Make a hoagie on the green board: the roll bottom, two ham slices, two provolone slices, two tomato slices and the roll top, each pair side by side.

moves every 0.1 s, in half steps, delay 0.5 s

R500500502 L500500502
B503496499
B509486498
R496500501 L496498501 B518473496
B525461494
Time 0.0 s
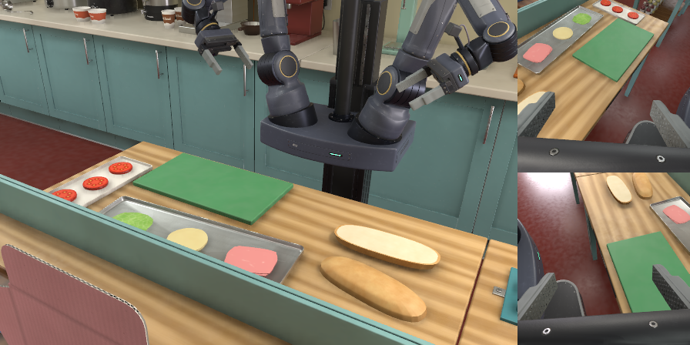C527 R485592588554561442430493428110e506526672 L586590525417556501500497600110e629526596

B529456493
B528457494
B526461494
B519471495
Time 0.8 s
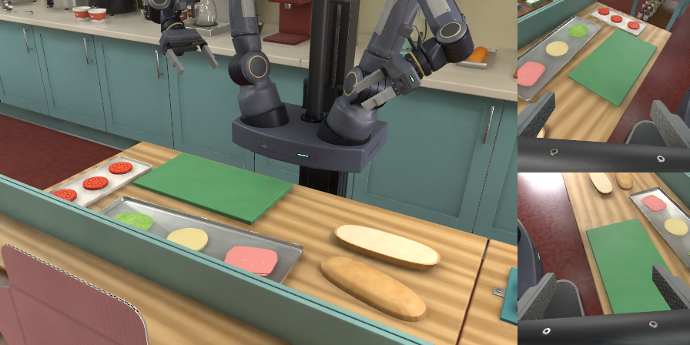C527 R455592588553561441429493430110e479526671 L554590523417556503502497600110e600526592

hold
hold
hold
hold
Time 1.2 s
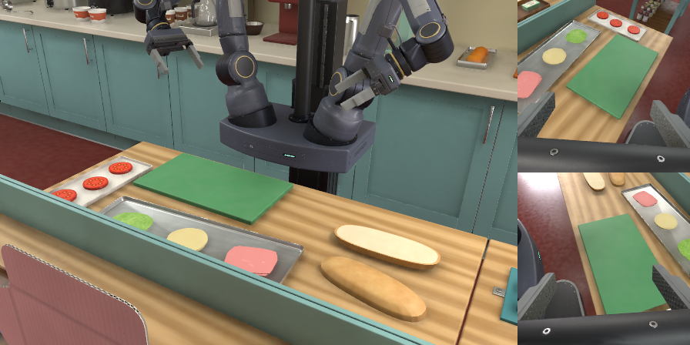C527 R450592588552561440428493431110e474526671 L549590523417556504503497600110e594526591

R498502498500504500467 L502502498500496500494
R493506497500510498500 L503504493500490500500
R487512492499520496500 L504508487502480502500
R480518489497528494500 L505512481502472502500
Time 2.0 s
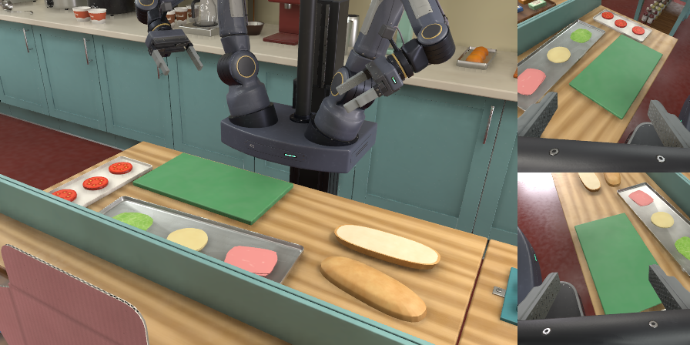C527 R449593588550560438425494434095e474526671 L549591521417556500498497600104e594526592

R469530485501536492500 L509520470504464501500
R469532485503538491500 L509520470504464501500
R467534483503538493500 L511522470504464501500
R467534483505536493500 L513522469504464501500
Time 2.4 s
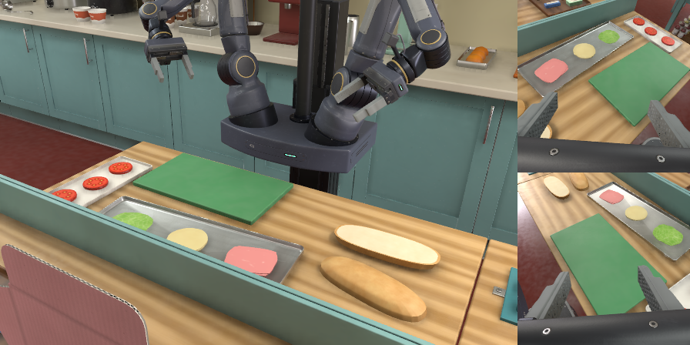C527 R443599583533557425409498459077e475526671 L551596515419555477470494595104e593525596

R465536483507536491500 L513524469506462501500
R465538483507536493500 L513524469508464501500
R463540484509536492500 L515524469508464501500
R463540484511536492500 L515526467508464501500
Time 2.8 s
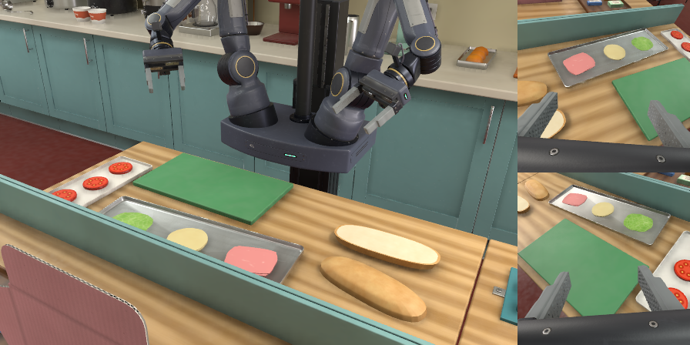C527 R437605580517556419402504482077e474526670 L553600509426555461448491585104e592525597

R461540486511536492500 L515526467508464501500
R463542486513536492500 L515528469508464501500
R463542486513536494500 L515528469510464500500
R461542484513536496500 L515528469510464500500
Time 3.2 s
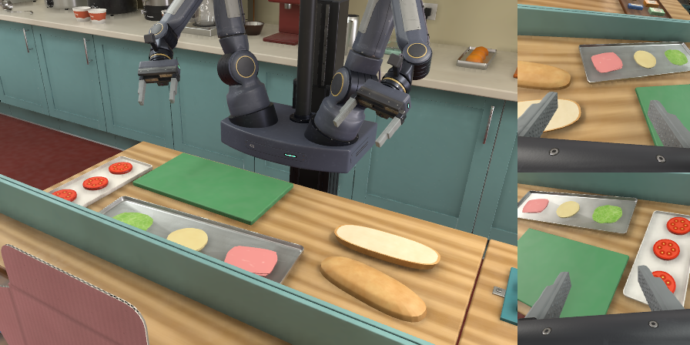C527 R428615576496561421401511513077e467526667 L556606501440557444425486565104e593525596

R463542486515534493500 L517528469510464500500
R466540489515532493500e466508451 L516526471510466500500
R468538491517532495500e471508444 L518526471510466500500
R468536489517532495500 L518526471512466500500
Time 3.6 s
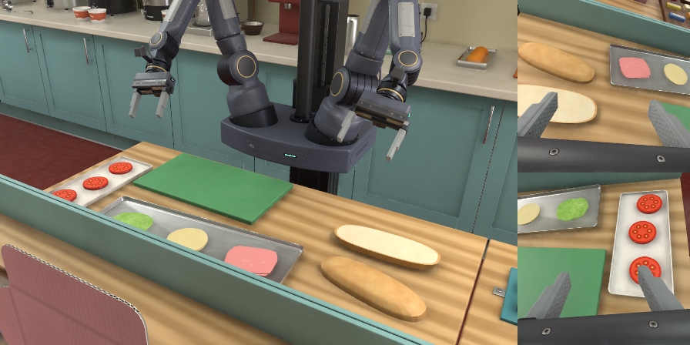C527 R420624572480568430409514539077e458528661 L559612494456561434411482542104e594526592

R468538491519532495500 L516526473512466500500
R468538491519532495500 L516526473512466498500e510516450
R472534492517532495500 L518528475512464498500
R475528494514528498500 L518526475512464500500
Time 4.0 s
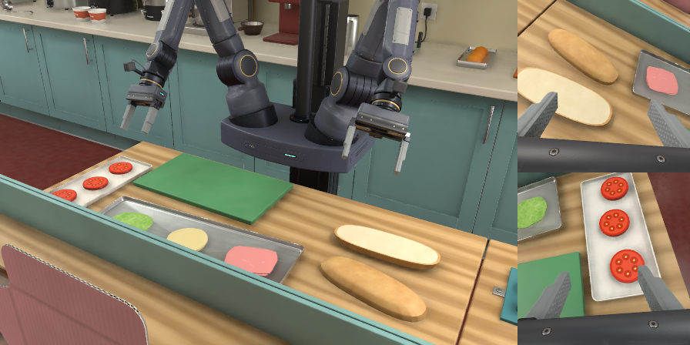C527 R412633569468577445422511562077e450530650 L563618487474566430403479515104e596527584

R483520495510520498500 L515524477512466500500
R489514498508514499500 L515524477512466498500
R496506501 L515524479512466498500
R498500502 L515524479512464498500
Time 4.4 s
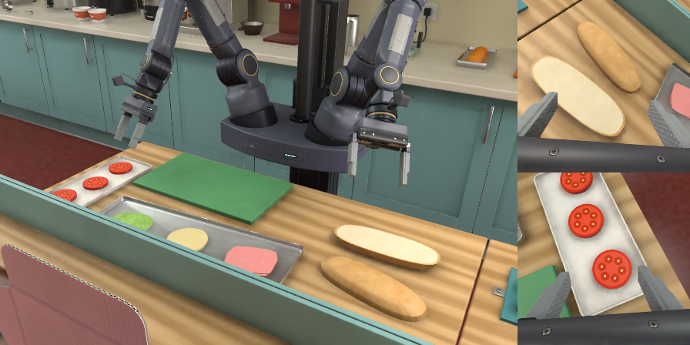C527 R405642567460585466440504580077e443534638 L567625481493573432403479488104e598530573

R500498502500500500500 L515522479512466498500
L515522481512466496500
L516522483512466496500
L514522484512464496500
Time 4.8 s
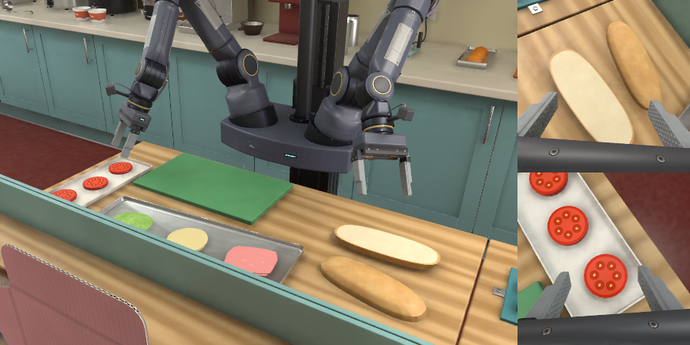C527 R403645566458587475449500586077e440536633 L569629476508578438408482465104e598533565

L514520484512464496500
L510518484510466496500
L510518486510468496500
L510516488510470496500
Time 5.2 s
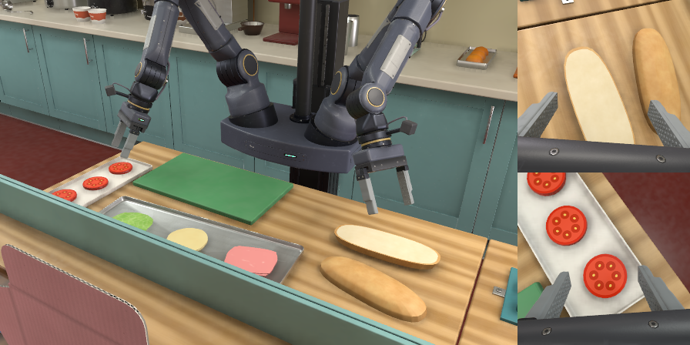C527 R403645566458587476449500586077e440536632 L573636471526584452422489438104e596540550

L507510493506478497500
L503506495504488499500
L504502499502494500500
R500498502
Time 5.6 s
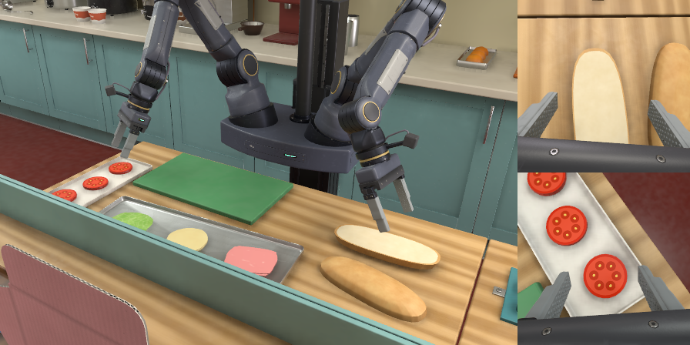C527 R403645566458587476449500586077e440536632 L575640468539586468441497419104e592547540

hold
hold
hold
hold
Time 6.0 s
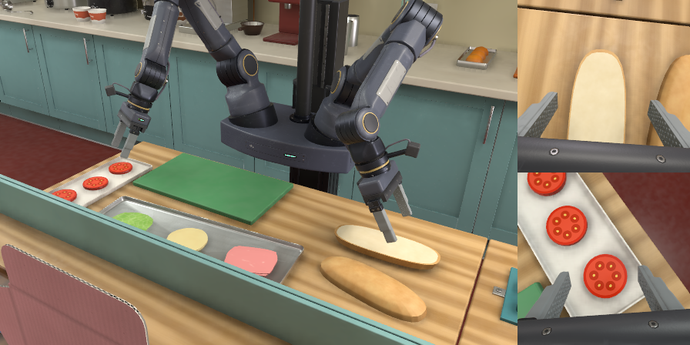C527 R403645566458587475449500586077e440536632 L576642466543587476451500413104e590551536

R500498502 L500496502
R499498504
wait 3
L497506507
L491516509e503510491
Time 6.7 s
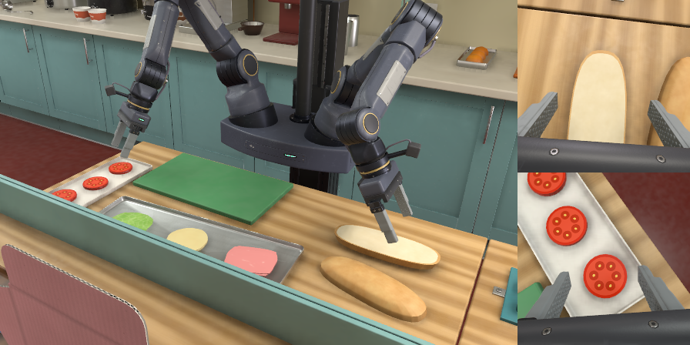C527 R402645566458587475449500586077e440536632 L576642466543587476451500413104e590551536

L484534515
L483546517
L486550514
L491548509
L497540505
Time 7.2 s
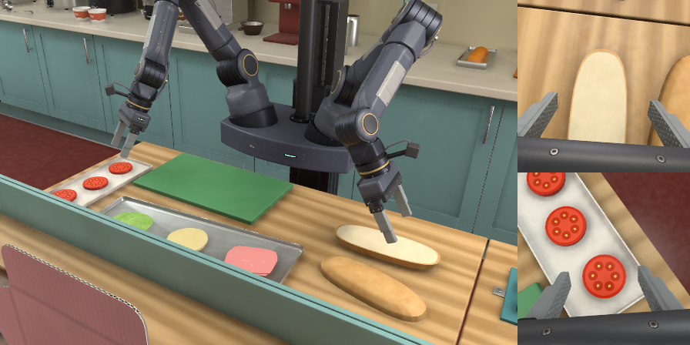C527 R402645566458587475449500586077e440536632 L575644467543587476451500413104e590552535

L500530502
L500520502
L500514502
hold
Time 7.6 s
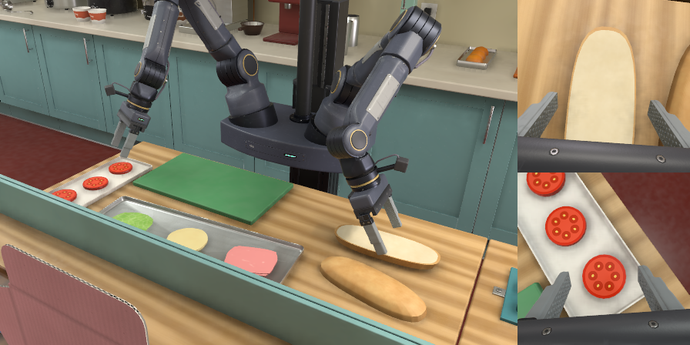C527 R402645566458587476449500586077e440536632 L573654469543587476451500413104e588556531

hold
hold
L502500502
L502496502500500500468
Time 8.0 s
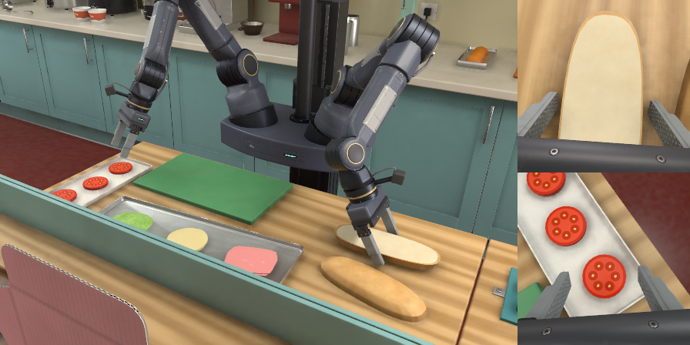C527 R402645566458587475449500586077e440536632 L572659469543587476451500413104e588558529

hold
L500496502
hold
hold
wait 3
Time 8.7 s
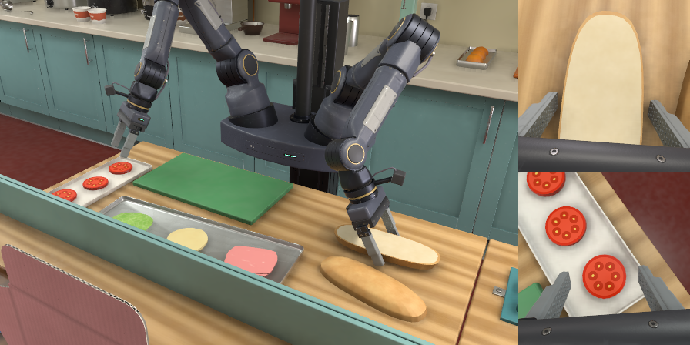C527 R402645566458587476449500586077e440536632 L573659469543587476451500413104e588558529

L500496502
L500486502
L500474502
L498454502500502500500
L496436503500504500500
L491430508500512500500
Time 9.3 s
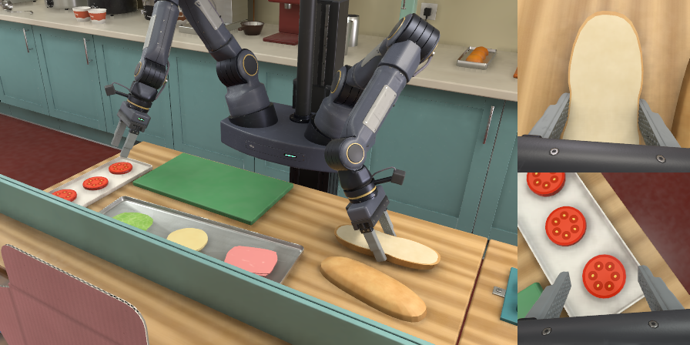C527 R402645566458587476449500586077e440536632 L572659469543587476451500413072e587558529

L485434510500518500500
L485452510500518500500
L491470506500512500500
L496486503
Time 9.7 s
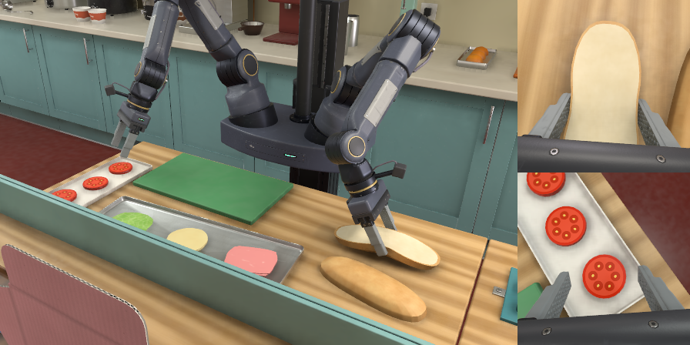C527 R402645566458587476449500586077e440536632 L572652469543587475450500414072e588553533

hold
hold
hold
hold
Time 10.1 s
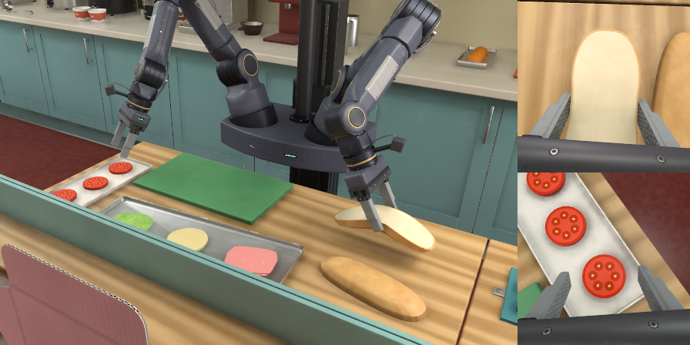C527 R402645566458587476449500586077e440536632 L570640471540587471441500419072e590548538

hold
hold
hold
L495498505500506500500
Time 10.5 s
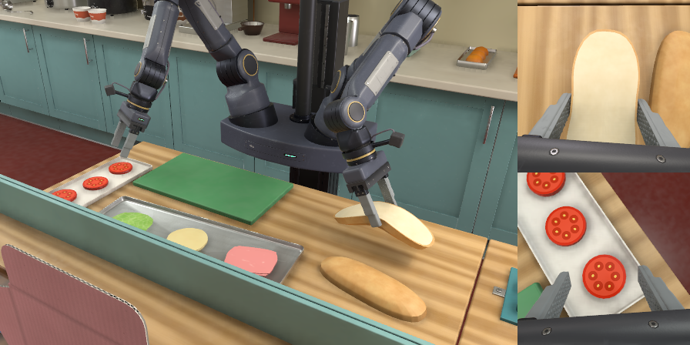C527 R402645566458587476449500586077e440536632 L569639471540587470439500420072e590547539

L489498510500512500500
L478498516498520500500
L469498521500526500500
L461498524500532500500
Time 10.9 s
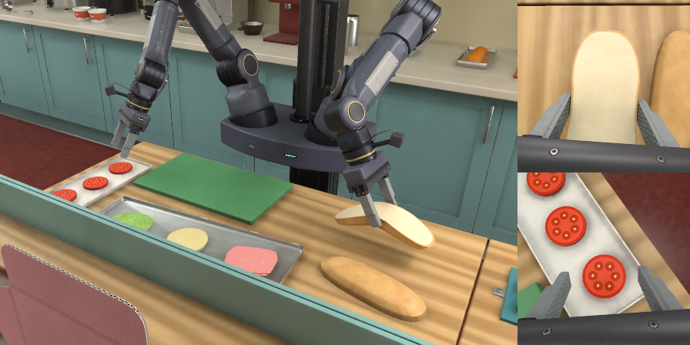C527 R402645566458587476449500586077e440536632 L569639471540587470440500420072e590547539

L460500527500536500500
L456500529500538500500
L456498529500536500500
L456500529500536502500
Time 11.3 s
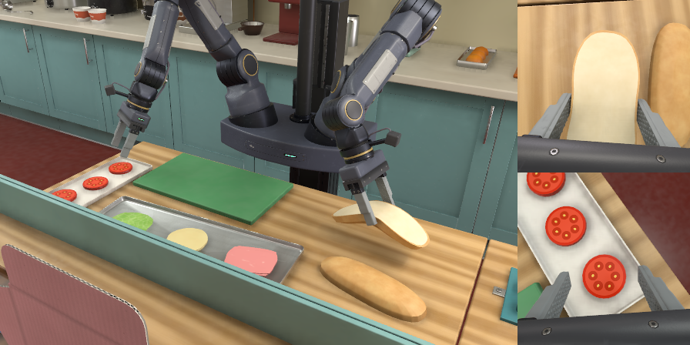C527 R402645566458587476449500586077e440536632 L566639473536587466431500428072e590545541

L456500529500538502500e509496509
L458500529500536500500
L456500529500538500500
L454500530500538500500
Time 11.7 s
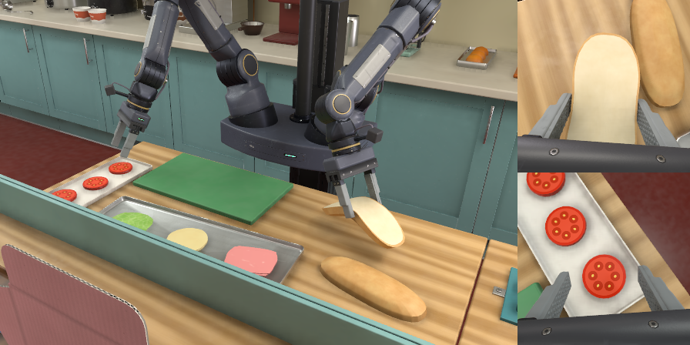C527 R402645566458587476449500586077e440536632 L557639479526587457414500448072e590542545

L456500529500536500500
L458498529500536500500
L456498531500538502500
L456500531500538502500
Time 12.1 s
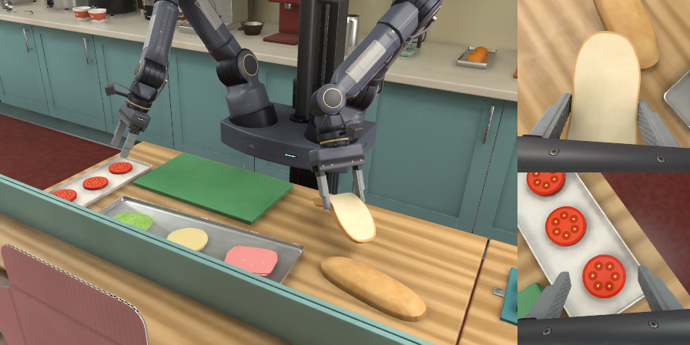C527 R402645566458587476449500586077e440536632 L548639484515587453405500470072e592541547

L456500531500538500500
L456500531500536500500
L457500533500536500500
L457500533500538500500
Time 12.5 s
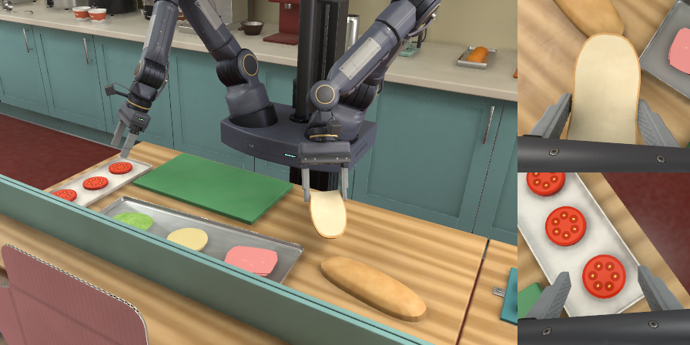C527 R402645566458587476449500586077e440536632 L537639490500587450400500501072e592540549

L456500531500538500500
L457500533500536502500
L457500535500536502500
L457500533500536500500
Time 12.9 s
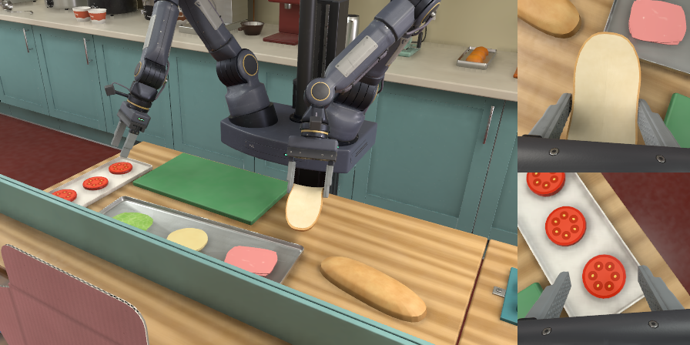C527 R402645566458587476449500586077e440536632 L527640497486587452404500529072e592540549

L457500533500538500500e503516481
L457498533500538500500
L459500533500536500500
L457500535500538500500
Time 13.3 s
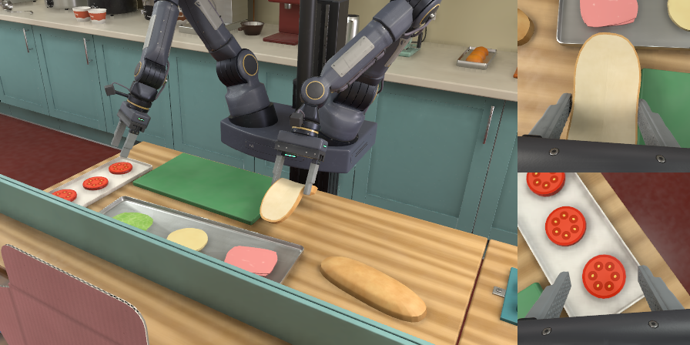C527 R402645566458587476449500586077e440536632 L518640504473587458416500554072e592540548

L459500535500538500500
L461498535500536500500
L461500535500536500500
L459500535500538502500
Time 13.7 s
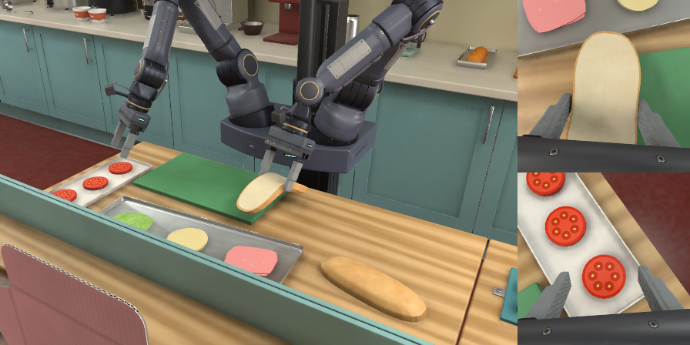C527 R402645566458587475449500586077e440536632 L510640510464587466432500573072e592543545

L459500535500538502500
L461500535500536500500
L461500537500536500500
L461498537500536500500
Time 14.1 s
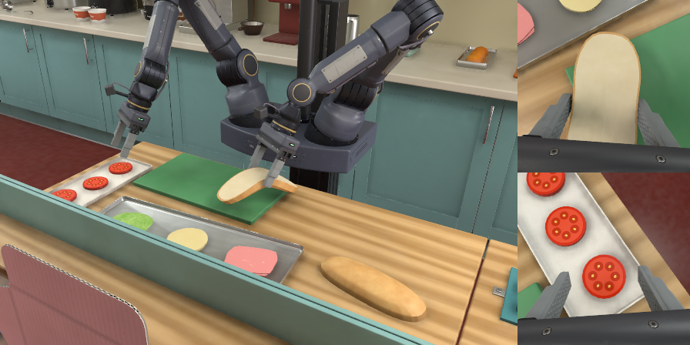C527 R402645566458587475449500586077e440536632 L499640518456587478457501590072e591548538

L461500535500538500500
L461500535500538500500
L461500537500538500500
L463500534500536500500
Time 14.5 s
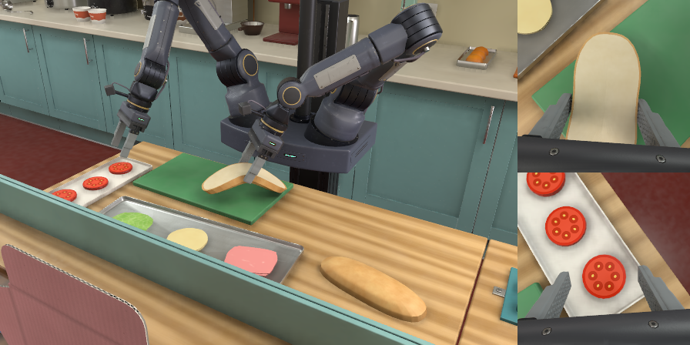C527 R402645566458587475449500586077e440536632 L490641525451587492484500599072e588556531

L463500534500536500500
L463502534500536500500
L465508536500536500500
L472522529500530500500
